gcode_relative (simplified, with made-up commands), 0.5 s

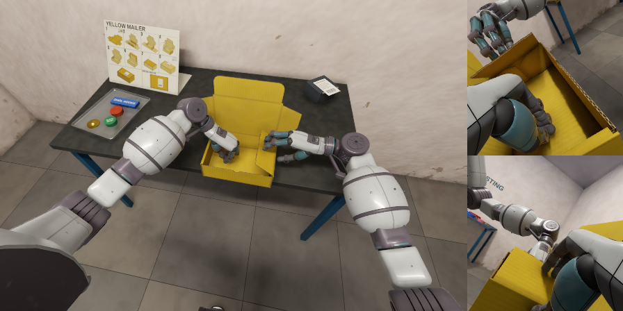R 608 -41 890, 4 69 -72, 7 72 69, 60, tips 21 18 153, 30 99 155, 6 98 154. L 608 145 801, 1 0 -100, 1 100 0, 0, tips 18 -56 151, 31 -59 153, 5 -63 153. Base. Head 11 54. Camera 122 14 1519, 57 12 -81, 20 -98 0

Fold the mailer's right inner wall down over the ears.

T1 G91 G1 X0.9 Y6.6 Z-7.5 A-6.7 B-0.7 C1.4 S61.0
T1 M100 (index) -1.0 0.2 -0.6
